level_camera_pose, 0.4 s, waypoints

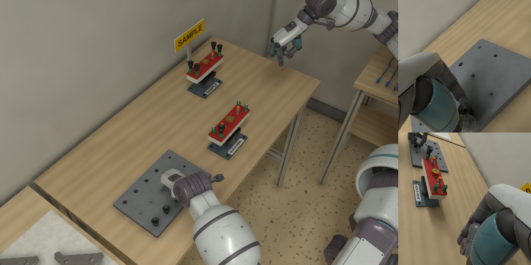R 315 885 1147, 0 100 0, -97 0 -24, 0, tips 29 54 100, 26 60 154, 9 55 93. L -77 1079 664, -2 100 3, 62 3 -78, 7, tips 21 -37 153, 24 -75 155, 8 -54 84. Camera 1123, 0 75 66, 100 0 0
R579721537500600500403500476000t500500500i500500500m500500500 L481770416498600503562503422007t500500500i500500500m500500500

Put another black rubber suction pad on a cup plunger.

Rt500501501i500499500 L484759421498600503555504416000t501492498i501509497m500499496
